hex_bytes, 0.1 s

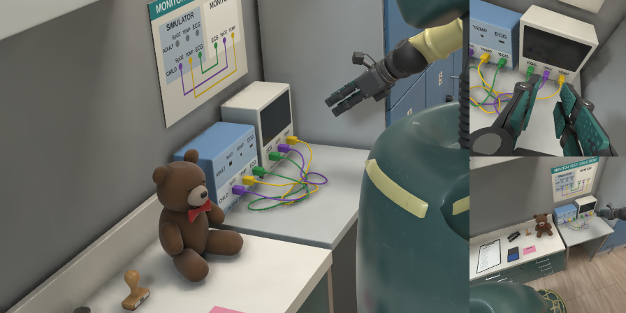R 194 708 1865, -72 58 39, 47 1 88, 30. Base. Camera 905, -4 41 91, 99 10 0

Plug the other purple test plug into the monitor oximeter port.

done
